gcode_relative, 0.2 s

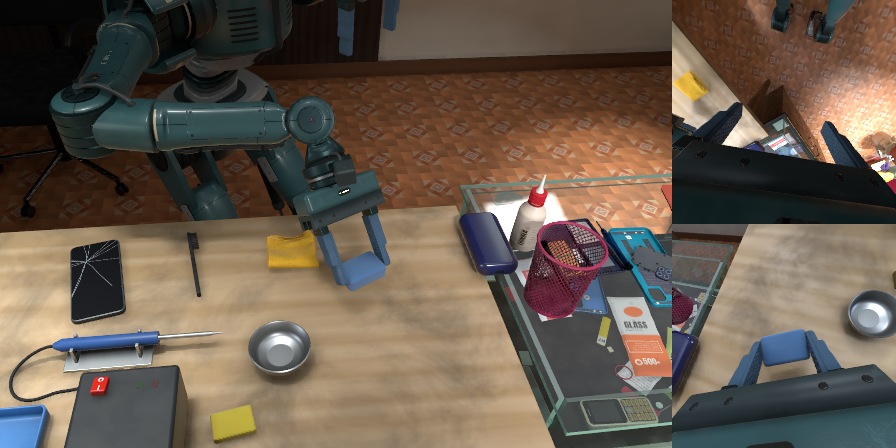R 620 -340 1016, 61 -22 -76, -33 -94 1, 59. L 413 -55 1189, 0 0 -100, 0 100 0, 110. Camera 916 -796 1597, -44 59 -68, 79 62 2

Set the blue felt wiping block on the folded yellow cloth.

T1 G91 G1 X-21.3 Y2.1 Z2.5 A-0.1 B-0.2 C-8.1 S49.5
